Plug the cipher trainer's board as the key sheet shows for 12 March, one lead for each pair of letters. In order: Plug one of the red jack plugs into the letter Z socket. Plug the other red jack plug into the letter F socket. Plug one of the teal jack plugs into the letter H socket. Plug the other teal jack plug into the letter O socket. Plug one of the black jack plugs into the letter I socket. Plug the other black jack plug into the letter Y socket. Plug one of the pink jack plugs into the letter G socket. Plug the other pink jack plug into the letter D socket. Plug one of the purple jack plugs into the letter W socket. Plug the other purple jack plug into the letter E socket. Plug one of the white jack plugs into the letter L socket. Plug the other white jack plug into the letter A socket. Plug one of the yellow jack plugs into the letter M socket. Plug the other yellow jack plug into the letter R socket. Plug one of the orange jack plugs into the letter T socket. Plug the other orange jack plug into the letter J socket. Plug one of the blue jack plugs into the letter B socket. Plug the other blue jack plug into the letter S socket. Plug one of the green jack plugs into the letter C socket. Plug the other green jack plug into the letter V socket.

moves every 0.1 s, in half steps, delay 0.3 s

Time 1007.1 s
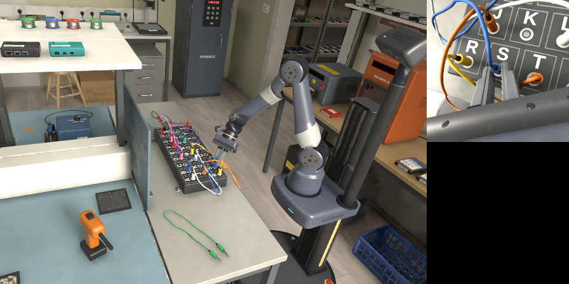C531 R530716560466581453420500559013e592599565

R500494500499500502514
hold
R502496501
hold
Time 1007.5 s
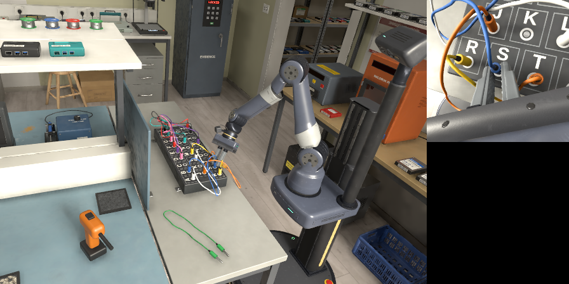C531 R530716560466581453419500559013e592599565

R504494505500500500503
R512482515
R519464526
R524446534
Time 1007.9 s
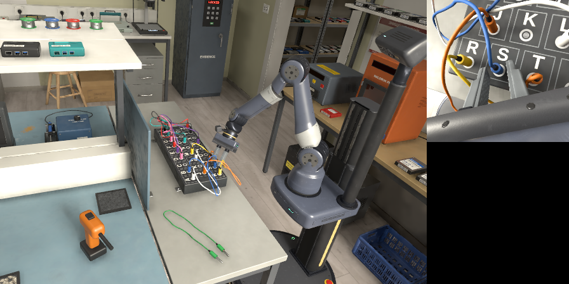C531 R530715560465581453419500559029e593598565

R528430539
R530420540
R518422521498504496500
R498436485491510492500
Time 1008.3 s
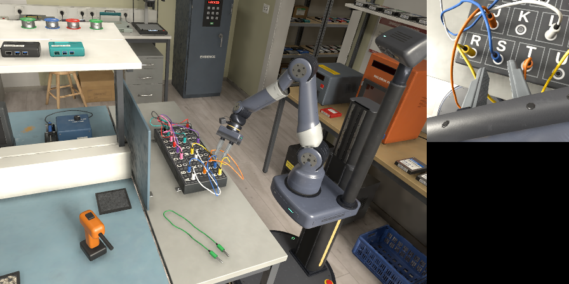C531 R534706566465581453420500559029e600595564

R482454453485516486500
R475472442482518479500
R475486438480518476500
R477492439478516475500
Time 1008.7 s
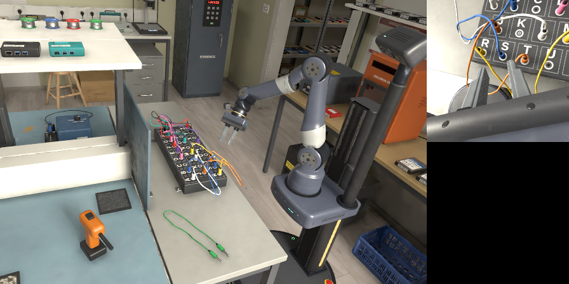C531 R536691567466580451423506563030e611591559

R479494440481516474500
R480494438482516472500
R481494436485516472500
R482496437486516470500
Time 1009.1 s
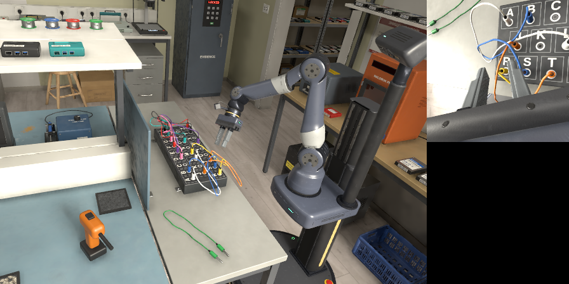C531 R530688554473578444435529570030e608592557

R484496436486514470500
R485496434487514468500
R487498433490514468500
R489498434491514469500
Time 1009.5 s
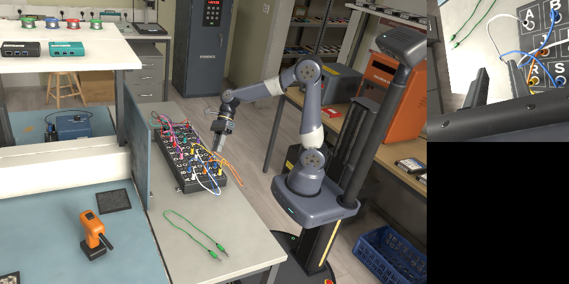C531 R526687540484576437452549573030e603593556

R489498434491514469500
R489498430492514467500
R492496429495512466500
R495496429497512467500
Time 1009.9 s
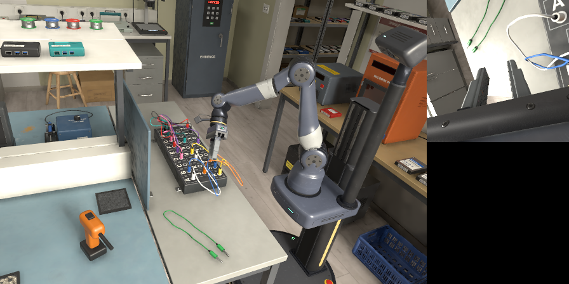C531 R523686526495574433474564572030e596595553

R496498431497514467500
R497498430498514466500
R497498430502512466500
R500498427502512466500
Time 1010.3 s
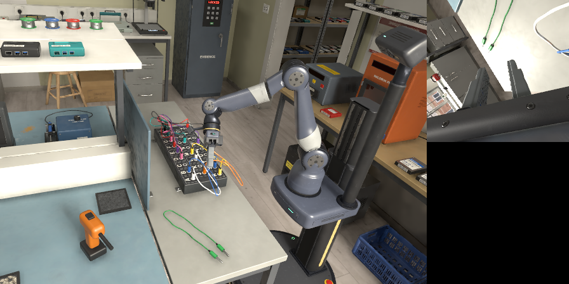C531 R520686510506571430498570571030e589598549

R504502429502512466500
R503504431504512467500
R505506432507512466500
R507508432508512468500
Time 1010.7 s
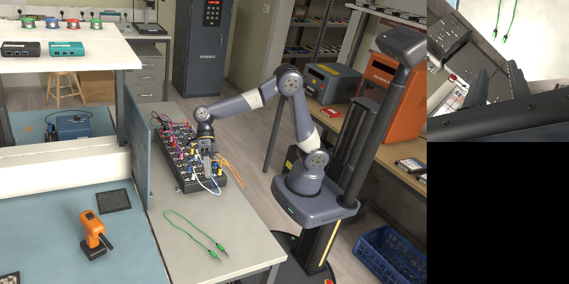C531 R520686495518569430523567571030e582602543

R508512434508510468500
R510516435509510466500
R510524438511510467500
R512528439513510468500
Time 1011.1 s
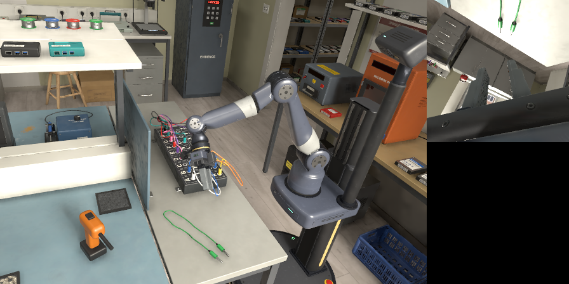C531 R520688480529566431544554571030e576606536

R513536442513510468500
R513544445515508469500
R512558451516508470500
R513572456516508470500
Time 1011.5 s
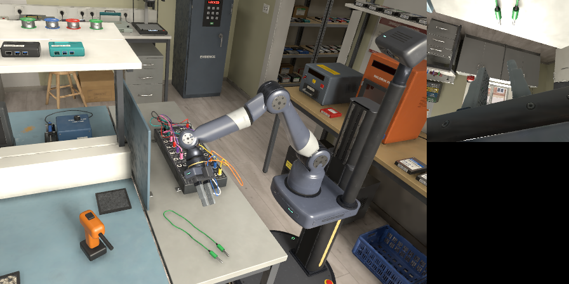C531 R522694466541563435561534571030e569614528

R511578467514506473500
R507578478510504480500
R505564489506502487500
R502550497505502492500
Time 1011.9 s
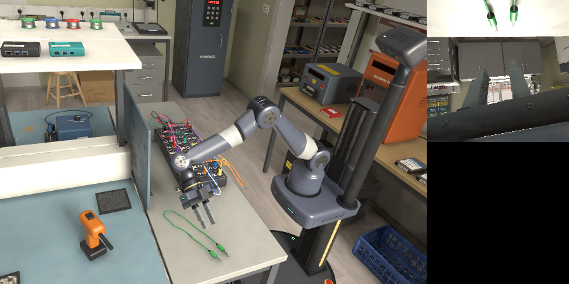C531 R524708455552560439570510570030e561625519

R502528501
R502512501501500498500
hold
hold
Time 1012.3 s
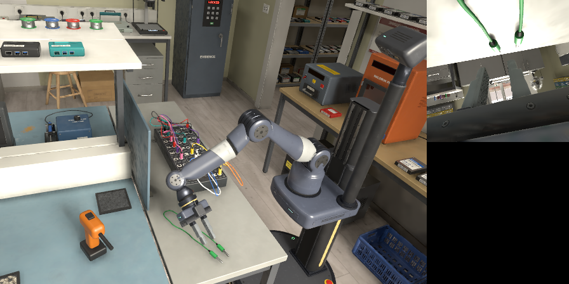C531 R525721453557558441572500570030e555637514

hold
hold
hold
R501498503
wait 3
R511512493499498502500
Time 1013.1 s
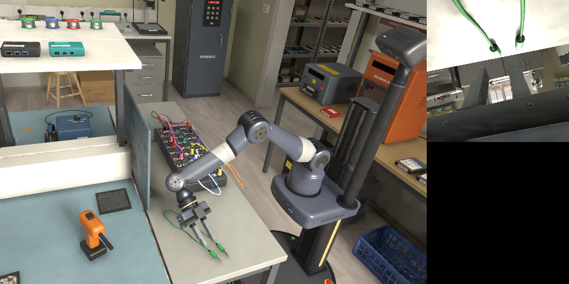C531 R525721453557558442572500570030e555638514

R522528483499496502500
R524536480500496500500
R519534484
R514524490
R510516495
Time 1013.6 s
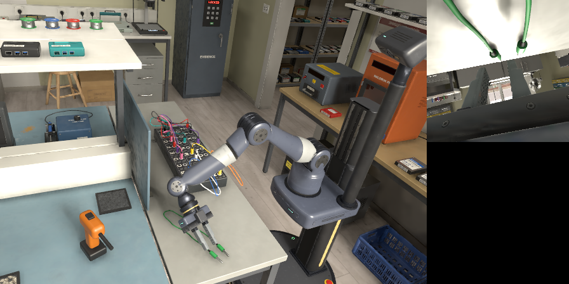C531 R528726450558558443570500571030e555639512

R506508499
R502504501
hold
R502504501500500500500
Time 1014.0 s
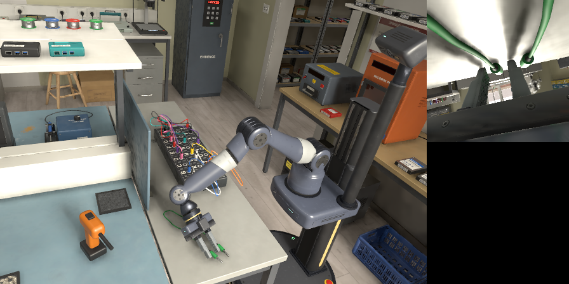C531 R530730448558558443570500571030e555642510

R502504501500500500471
hold
hold
hold
hold
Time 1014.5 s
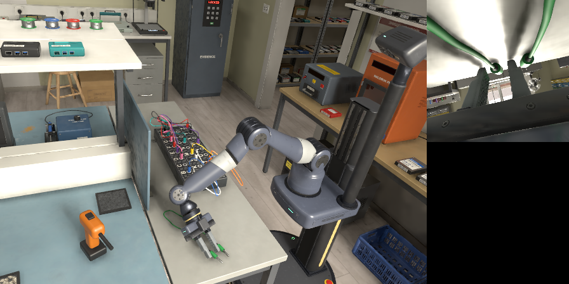C531 R530730448559557442570500571026e554642510

hold
R503494499501500503500
R502478501500500504500
R502450504496500507500
R501428510494500510500
